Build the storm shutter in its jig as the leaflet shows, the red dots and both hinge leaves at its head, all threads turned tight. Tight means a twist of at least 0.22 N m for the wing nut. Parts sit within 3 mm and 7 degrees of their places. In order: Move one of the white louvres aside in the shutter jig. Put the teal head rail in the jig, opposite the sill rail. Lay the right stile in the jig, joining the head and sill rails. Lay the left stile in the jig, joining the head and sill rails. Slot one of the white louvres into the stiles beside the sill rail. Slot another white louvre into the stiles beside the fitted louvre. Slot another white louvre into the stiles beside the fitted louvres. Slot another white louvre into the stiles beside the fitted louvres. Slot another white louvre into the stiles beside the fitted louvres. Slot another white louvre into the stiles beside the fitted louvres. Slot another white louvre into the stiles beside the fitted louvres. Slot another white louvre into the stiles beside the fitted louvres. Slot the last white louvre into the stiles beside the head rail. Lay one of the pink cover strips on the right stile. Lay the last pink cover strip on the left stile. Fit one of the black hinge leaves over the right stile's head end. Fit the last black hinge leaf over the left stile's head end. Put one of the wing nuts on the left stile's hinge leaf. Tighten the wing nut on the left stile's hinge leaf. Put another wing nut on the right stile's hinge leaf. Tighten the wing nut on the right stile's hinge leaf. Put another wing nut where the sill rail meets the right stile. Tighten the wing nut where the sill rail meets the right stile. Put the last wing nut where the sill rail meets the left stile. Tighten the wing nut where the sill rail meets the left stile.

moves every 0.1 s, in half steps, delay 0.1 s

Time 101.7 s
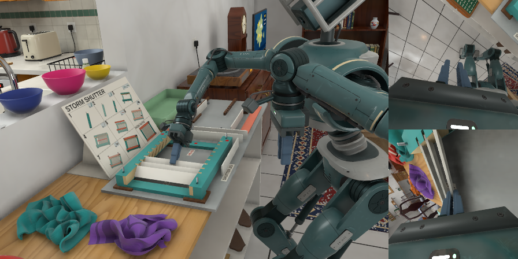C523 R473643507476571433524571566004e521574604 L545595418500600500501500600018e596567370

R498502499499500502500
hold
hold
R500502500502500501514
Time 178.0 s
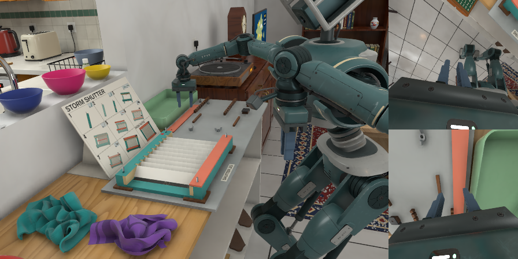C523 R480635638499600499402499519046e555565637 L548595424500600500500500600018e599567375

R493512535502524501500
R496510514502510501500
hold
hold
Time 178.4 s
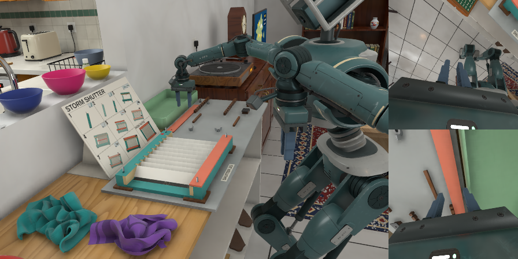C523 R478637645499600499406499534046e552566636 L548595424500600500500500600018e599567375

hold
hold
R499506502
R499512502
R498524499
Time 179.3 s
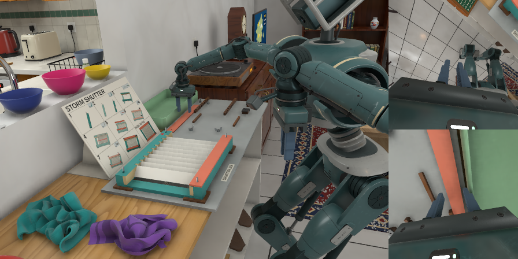C523 R478645645499600499406499534046e551568635 L548595424500600500500500600018e599567375

R498534499
R500524500
R500514500
hold
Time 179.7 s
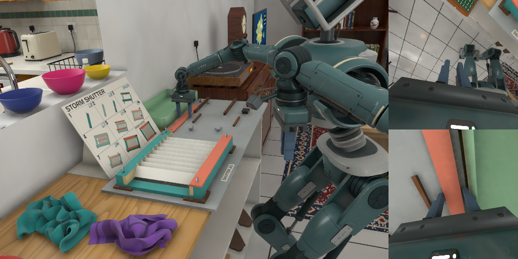C523 R478651644499600499406499534046e549570634 L548595424500600500500500600018e599567375

R500502500
R500500500500500500460
R500500500500500500460
R500500500500500500460
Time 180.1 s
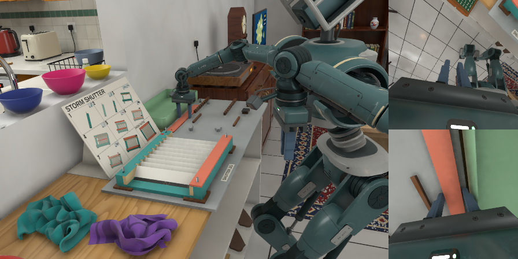C523 R478652644499600499406499534040e549571634 L548595424500600500500500600018e599567375

R500500500500500500490
R500500500500500500490
R500500500500500500490
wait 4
R500492500
R500480500
R500464500e506482501
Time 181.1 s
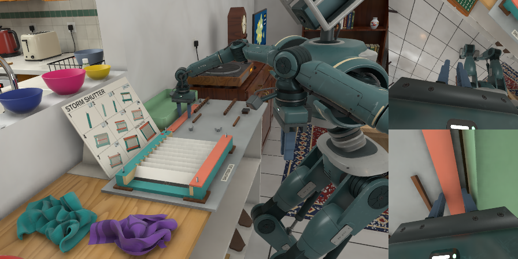C523 R478651645499600499406499534039e549571634 L548595424500600500500500600018e599567375

R500452496
R494446483
R491446464
R483450439
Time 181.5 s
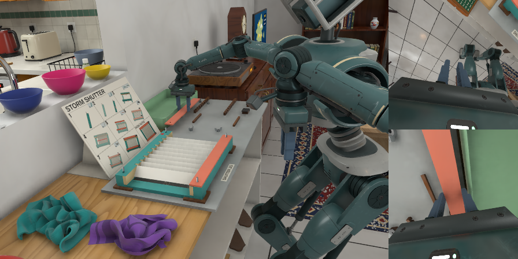C523 R477641642498600499406499534039e551567635 L548595424500600500500500600018e600567375

R478454417
R473456402
R472458399
R471462396e461476472
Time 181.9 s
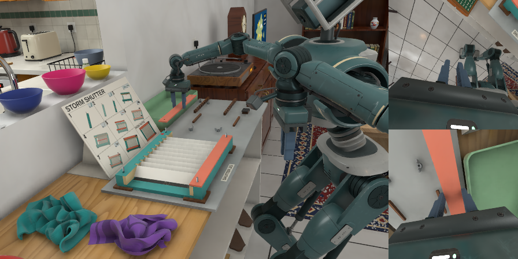C523 R473631624499600500406499534039e548563634 L548595424500600500500500600018e600567375

R471470396e460472466
R471480394
R472490392
R471498389
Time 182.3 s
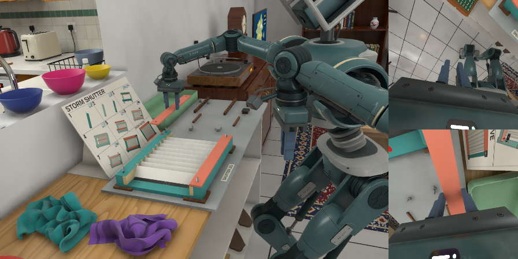C523 R467625602499600500406499534039e539558627 L548595424499600500500500600018e599568375

R471500389
R470500391
R472500392
R470502391
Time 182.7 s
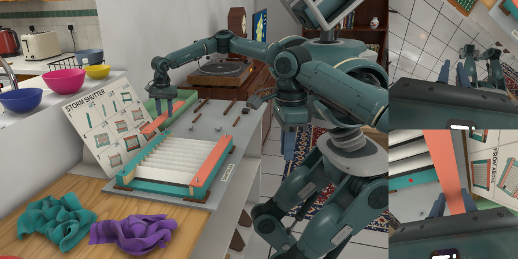C523 R461625579499600500406500534039e528557615 L548595424500600500500500600018e599568375

R470504391
R470508391
R472508392
R470510391
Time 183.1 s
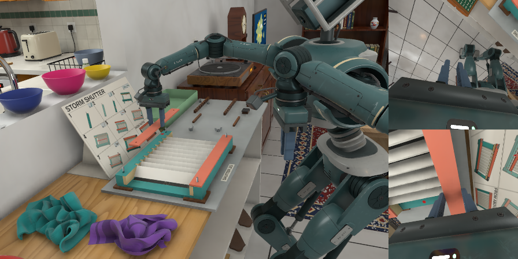C523 R454626556499600500406500534039e518558599 L548595424500600500500500600018e599568375

R471512394
R475518410
R482522433
R489520461
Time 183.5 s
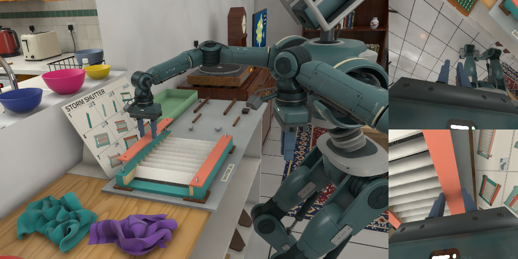C523 R449629535499600500406500534039e511562579 L548595424500600500500500600018e599568375

R495514481
R498508496
hold
R500500500
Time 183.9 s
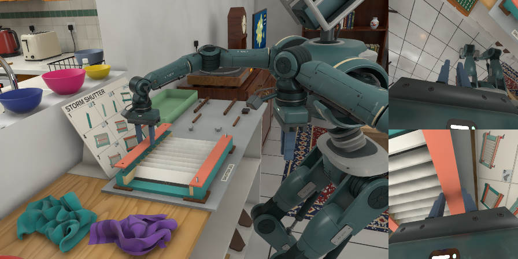C523 R448632531499600499406499534039e510565573 L548595424500600500500500600018e599568375

hold
hold
R499500497500504500500
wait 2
R501500503500498500500
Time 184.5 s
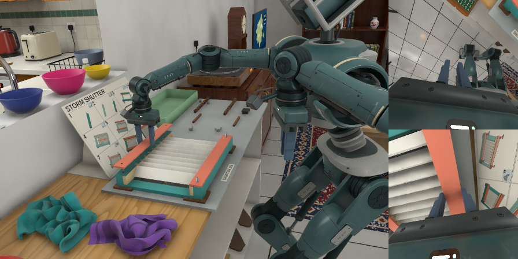C523 R448632531499600499406499535039e510565572 L548595424500600500500500600018e599568375

hold
hold
hold
R500502500
R500506500
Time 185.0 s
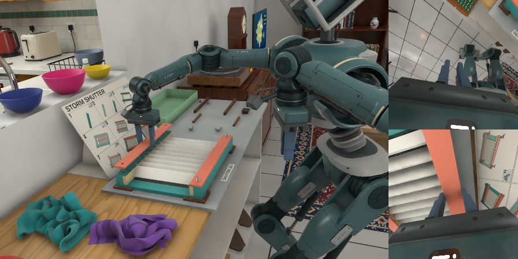C523 R448632531499600499406499534039e510565573 L548595424500600500500500600018e599568375

R500512500
R500518500
R500524500
R500528500
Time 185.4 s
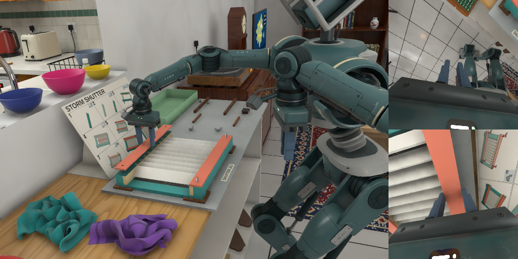C523 R448634531499600500406499534039e510567572 L548595424500600500500500600018e599568375

R500522500
R500512500
hold
R500502500
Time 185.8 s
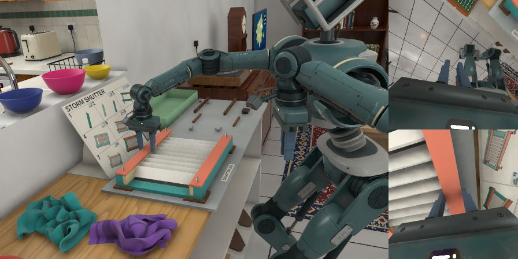C523 R448639531499600499406499534039e510569572 L548595424500600500500500600018e599568375

hold
hold
R500502500500500500514
hold
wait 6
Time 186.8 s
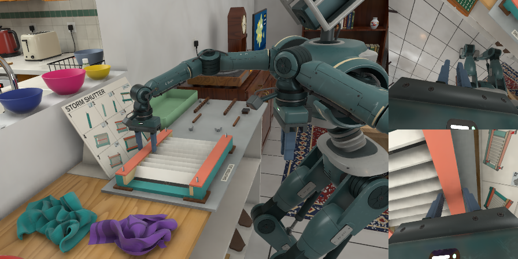C523 R448639531499600499406499534051e510569572 L548595424500600500500500600018e599568375

R501494503500498500500
R502484504500496500500
R505464510500484500500
R510440518500468500500e505458531
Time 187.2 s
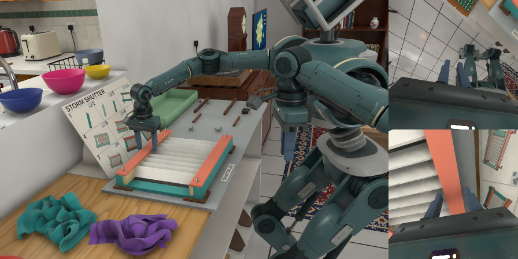C523 R448638531499600500406499533053e510568573 L548595424500600500500500600018e599568375

R517426529500452500500e510446546
R524424538500438500500
R528440543500428500489
R527464544501426498500
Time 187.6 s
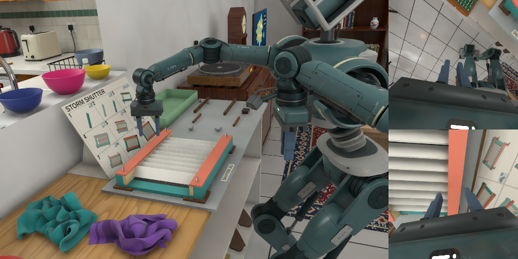C523 R451624537499600500400499500053e512559582 L548595424500600500500500600018e599567375

R527486544501426498500
R527494544501424498500
R529498545500424500500
R529500545500424500500
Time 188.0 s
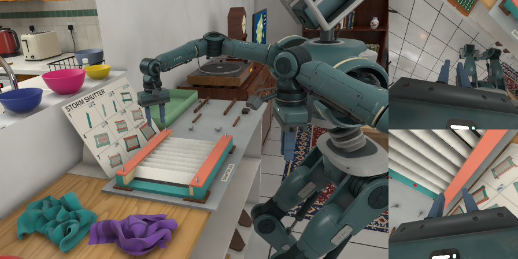C523 R457619546499600500415499448042e516556594 L548595424500600500500500600018e599567375

R527502544500424500500
R527500544501424498500
R527500544501426498500
R529500545500426500500
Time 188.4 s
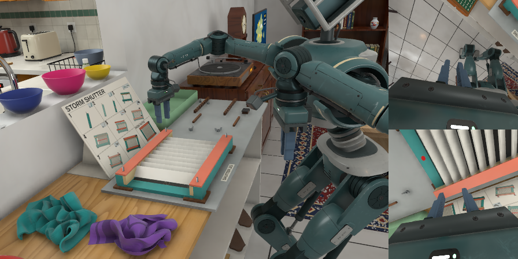C523 R463619556499600500455499411042e521556605 L548595424500600500500500600018e599567375

R529500545500424500500
R529500545500424500500
R527500544501424498500e532502540
R527500544501424498500e533502538
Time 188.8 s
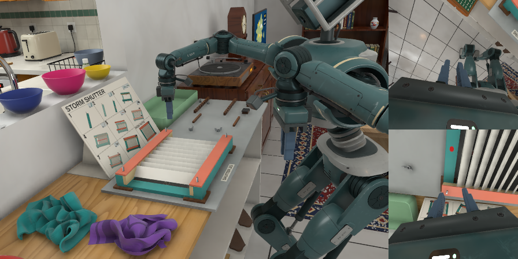C523 R469619566499600500509500400042e527558615 L548595424500600500500500600018e599567375

R527500544500424500500e532500536
R527500544500426500500
R529500545500426500500
R529500545501424498500
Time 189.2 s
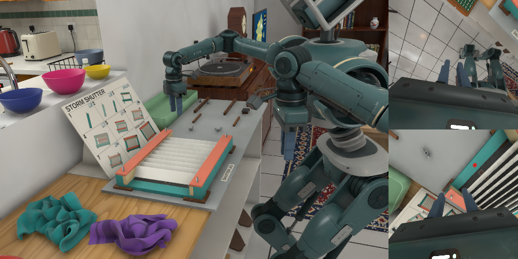C523 R475619575499600500560500420042e534558623 L548595424500600500500500600018e599567375

R529506545501424498500
R529512545500424500500
R527520544500428500500
R525530541500430500500
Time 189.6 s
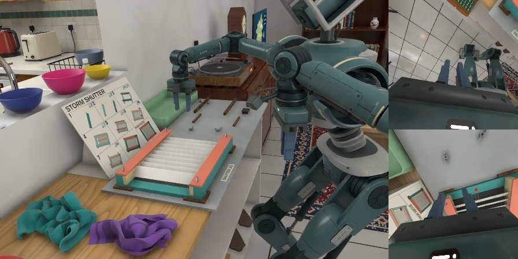C523 R481620585499600500593501463042e543561630 L548595424500600500500500600018e599567375

R522532534501442498500
R515524525501458498500
R509514512500476500500
hold
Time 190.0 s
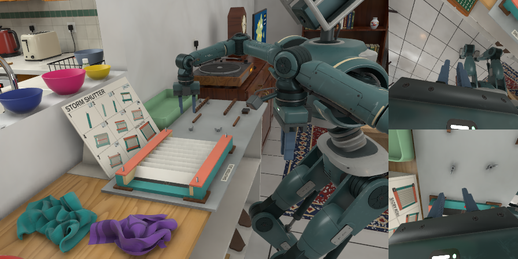C523 R486626592499600500600501504042e549564634 L548595424500600500500500600018e599567375

hold
hold
B498498496
B494493485
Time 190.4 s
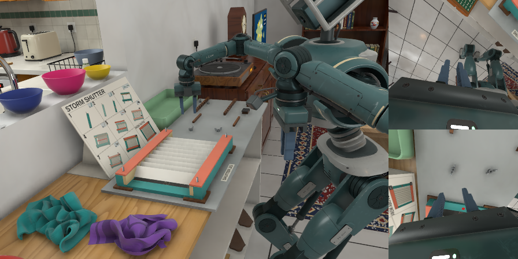C523 R486627592499600499600501508042e549565634 L548595424500600500500500600018e599567375

B488486469
B481480453
B476475441
B472471433
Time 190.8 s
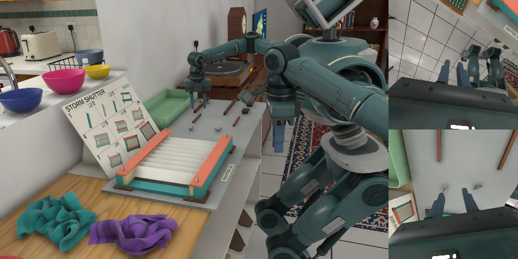C523 R500627611499600500600501498042e564565644 L545595437500600500510500599018e593567382

B470469428
B470469428
B473472433
B476475442
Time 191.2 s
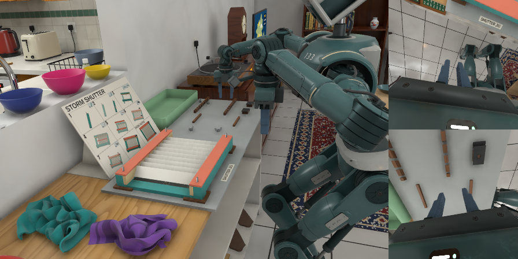C523 R535627644499600500597501477042e603565663 L542595464500600500530500595018e578567400

B482481454
B488487468
B494494485
R498500499
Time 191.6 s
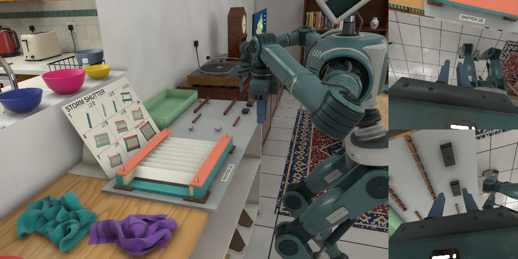C523 R559627659498600500594501466042e633565671 L544595480500600500542500591018e570567414

hold
hold
hold
hold
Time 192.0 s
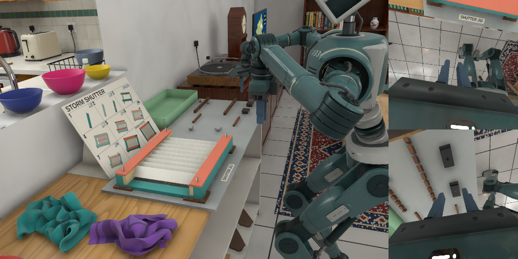C523 R559627659499600500594501466042e634565671 L544595480500600500542500591018e570567414

R499516497
R496534495
R495554492500498500500
R493564491
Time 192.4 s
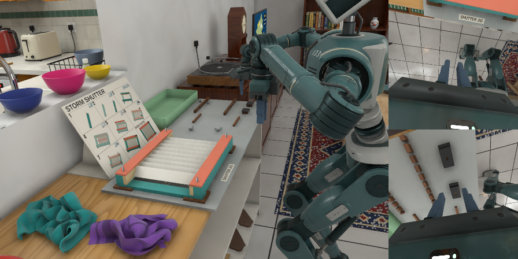C523 R558632659499600500594501466042e633565671 L544595480500600500542500591018e570567415

R495556492499498502500
R498538496
R499516497
R500504500
